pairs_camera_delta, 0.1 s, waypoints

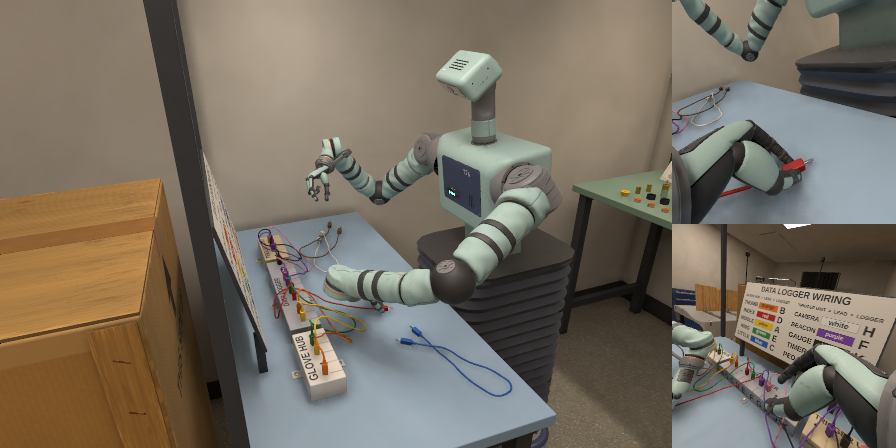R -46 -82 1382, 23 94 -25, -83 6 -55, 14, tips 12 21 105, 13 58 106, 5 37 62. L 124 226 1224, 58 75 33, 0 41 -91, 2, tips 13 -27 104, 14 -47 105, 5 -37 57. Base. Camera 1535, -5 -91 -40

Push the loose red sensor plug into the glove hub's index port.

R: position x=+0 y=+0 z=+0 rotation rx=+0.4 ry=-0.2 rz=+0.0 grip=-1 thumb thumb_x=+0 thumb_y=+0 thumb_z=+0 index index_x=+0 index_y=+0 index_z=+0 middle middle_x=+0 middle_y=+0 middle_z=+0 | L: position x=+0 y=+0 z=-1 rotation rx=+0.0 ry=-0.4 rz=-0.4 grip=-2 thumb thumb_x=+0 thumb_y=-9 thumb_z=-3 index index_x=+1 index_y=+8 index_z=-3 middle middle_x=+0 middle_y=+0 middle_z=-2 | base forward=+0 left=-1 turn_left=+0.0
